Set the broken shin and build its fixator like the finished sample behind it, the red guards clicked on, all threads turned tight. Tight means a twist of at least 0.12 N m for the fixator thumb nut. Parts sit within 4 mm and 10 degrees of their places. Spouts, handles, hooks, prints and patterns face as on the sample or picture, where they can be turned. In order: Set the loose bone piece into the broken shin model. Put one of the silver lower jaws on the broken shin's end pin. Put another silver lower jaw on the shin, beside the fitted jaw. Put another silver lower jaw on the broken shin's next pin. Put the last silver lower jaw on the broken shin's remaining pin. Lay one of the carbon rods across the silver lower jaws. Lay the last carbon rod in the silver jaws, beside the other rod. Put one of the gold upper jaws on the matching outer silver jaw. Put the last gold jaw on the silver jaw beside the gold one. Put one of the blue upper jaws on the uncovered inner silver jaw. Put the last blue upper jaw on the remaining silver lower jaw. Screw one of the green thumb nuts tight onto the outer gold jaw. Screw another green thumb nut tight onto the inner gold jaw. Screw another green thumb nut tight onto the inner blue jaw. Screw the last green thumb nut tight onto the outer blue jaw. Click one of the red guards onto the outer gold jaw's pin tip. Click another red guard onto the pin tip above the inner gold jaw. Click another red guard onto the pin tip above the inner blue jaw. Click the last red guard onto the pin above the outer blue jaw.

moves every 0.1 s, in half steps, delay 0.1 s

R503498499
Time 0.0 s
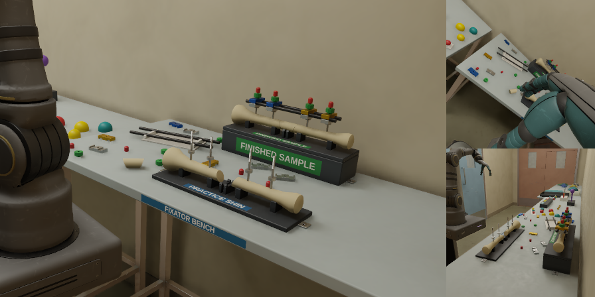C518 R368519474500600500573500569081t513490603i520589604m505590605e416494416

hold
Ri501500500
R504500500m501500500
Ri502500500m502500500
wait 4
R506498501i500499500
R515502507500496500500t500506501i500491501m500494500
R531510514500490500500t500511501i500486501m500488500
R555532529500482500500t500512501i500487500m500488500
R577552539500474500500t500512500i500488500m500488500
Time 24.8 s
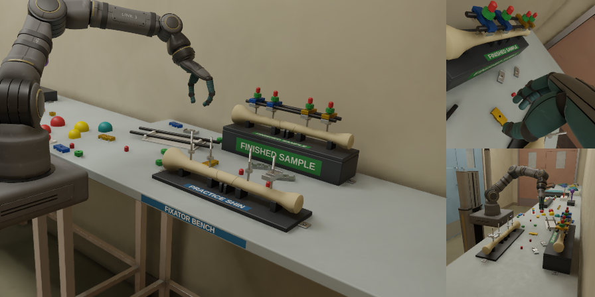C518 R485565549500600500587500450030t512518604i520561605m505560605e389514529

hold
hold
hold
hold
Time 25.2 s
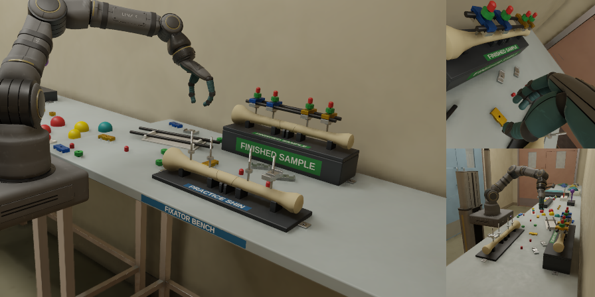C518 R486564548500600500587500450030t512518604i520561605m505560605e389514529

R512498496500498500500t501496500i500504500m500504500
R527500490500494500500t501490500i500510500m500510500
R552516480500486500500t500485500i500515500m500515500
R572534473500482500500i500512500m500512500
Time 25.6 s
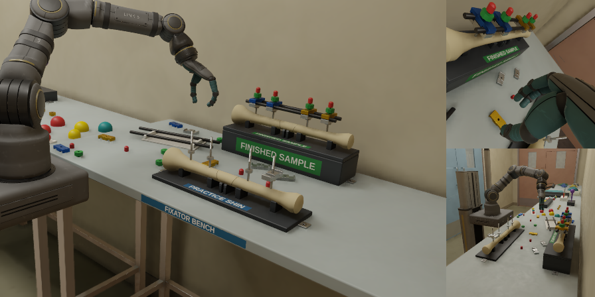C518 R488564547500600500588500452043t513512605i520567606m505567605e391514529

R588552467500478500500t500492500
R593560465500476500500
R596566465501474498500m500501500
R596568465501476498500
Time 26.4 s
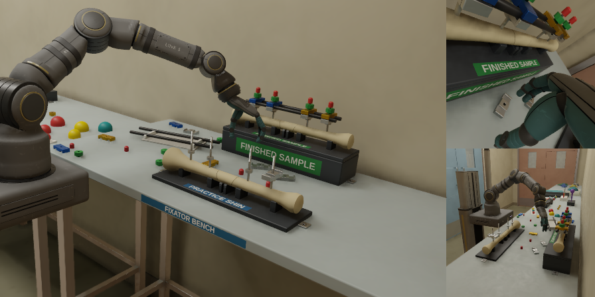C518 R521587536500600499598500479063t513501605i520577605m505577605e418521525

R560558478503484499500
R539540486503490499500
R518522494501494498500
hold
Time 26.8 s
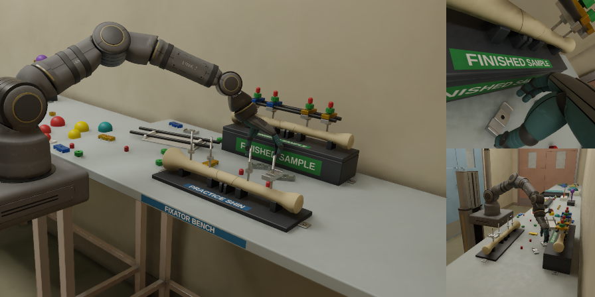C518 R531596533500600500599500488063t513501605i520577605m505577605e430528521

hold
hold
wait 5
R497506501
R495514501
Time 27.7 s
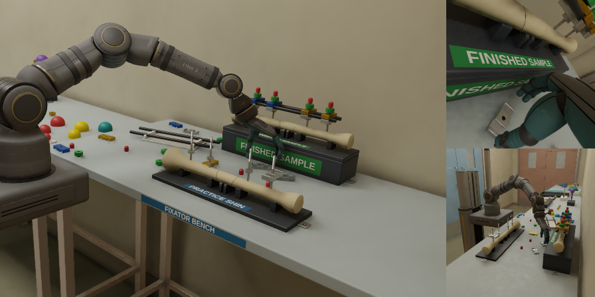C518 R531597533500600500599500489063t513501605i520577605m505577605e430528521

R495522501
R497526501t500502500i500498500m500497500
R500524500t500505500i500496500m500495500
R500520500i500496500
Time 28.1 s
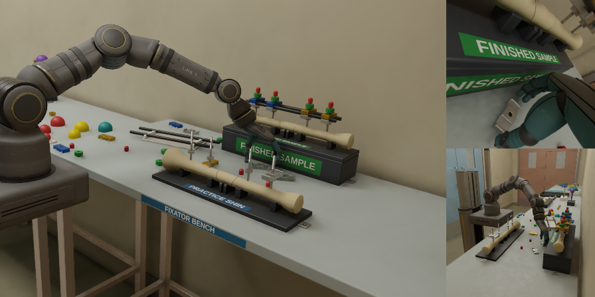C518 R531601533500600500599500489061t513502605i520576605m505575605e430529521

R500512500t500505500i500496500m500495500
Rt500504500i500496500m500495500
Rt500504500i500496500m500495500
Rt500499500i500495500m500499500
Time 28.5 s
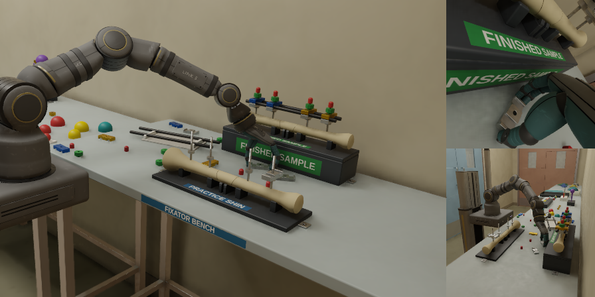C518 R531603533500600500599500489051t513507605i520570605m505570606e431530522

Ri500495500
Rt500504500i500499500m500498499
Rt500511500i500499500m500496499
R500496500t501514499i500498500m500494499
R501484498i500496499
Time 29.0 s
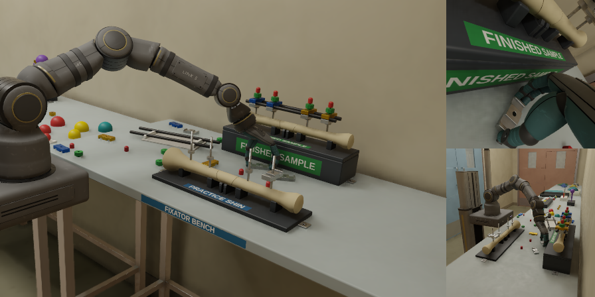C518 R531603533500600500599500489049t513507605i520569606m505568605e431530522

R499464495500498500500i499495499m500493499
R493442473500488500500t500511499i499494499
R489424449500476500500
R482420426500464500500
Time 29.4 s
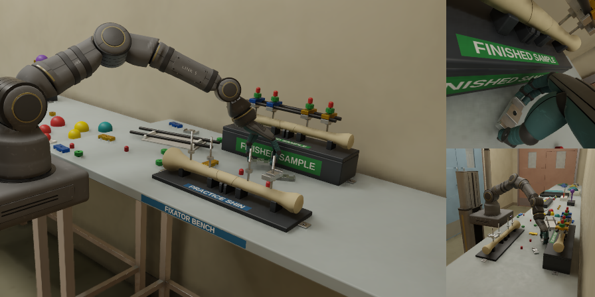C518 R530598532500600500600500491048t513508605i520569605m505568605e430527520

R479422415500458500500
R478430409499456502500e486432403
R479436408499454502500e487448406
R480442409499454502500e489462414
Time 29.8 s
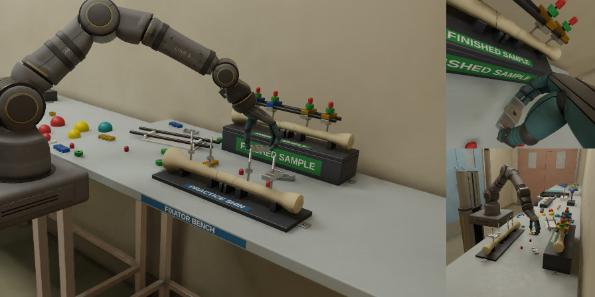C518 R527584517501600500599499515048t513508604i520569605m505568605e427512504

R479444408500454500500e490472419
R479448408500454500500e493482430
R479454408502454501500
R479458408502454501500
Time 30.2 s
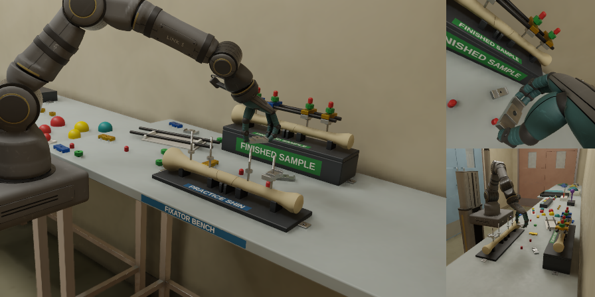C518 R523574500500600500590500543048t513508604i520569605m505568605e425506489

R479464408500454500500
R479472408500454500500
R480484413500456500500
R486500433499466502500
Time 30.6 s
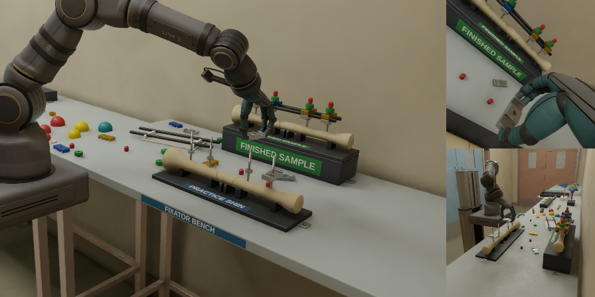C518 R520567483500600500574499567048t513508604i520569605m505568605e427506479

R491516457499478502500
R495516481
hold
R500502500
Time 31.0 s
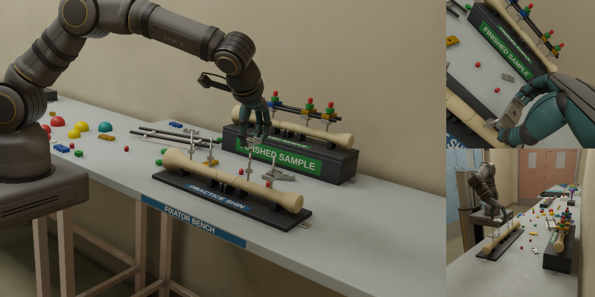C518 R518568473500600500562500578048t513508604i520569605m505568605e430509474

R501500503500500500500
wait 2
R500500500
hold
R502500501498500496500
R501500503496500495500
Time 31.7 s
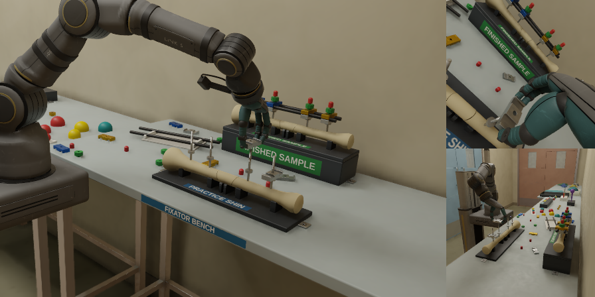C518 R518569473500600500562500578048t513508604i520569605m505568605e430510474

R501500505495498492500
R501502505
R501502503498500496500
hold
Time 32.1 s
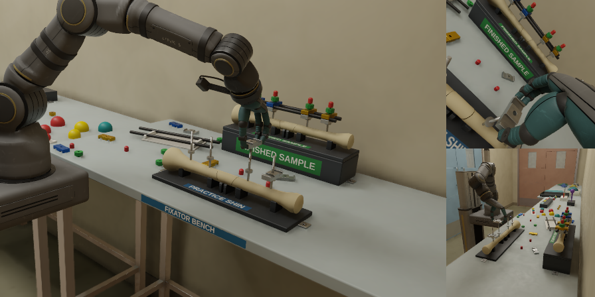C518 R518569473504600498561499579048t513508604i520569605m505568605e429508474

R500506500
R502514501
R501528503
R501540503
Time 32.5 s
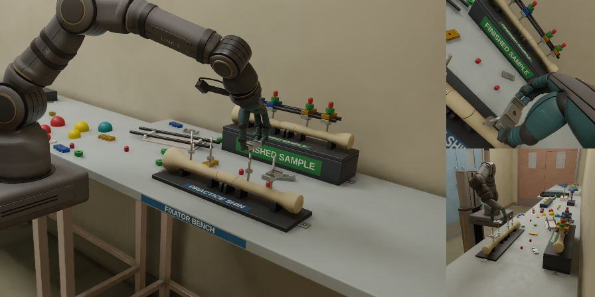C518 R518570473504600498562499579048t513508604i520569605m505568605e429508475

R499550502
R500554500
R500546500
R500532500
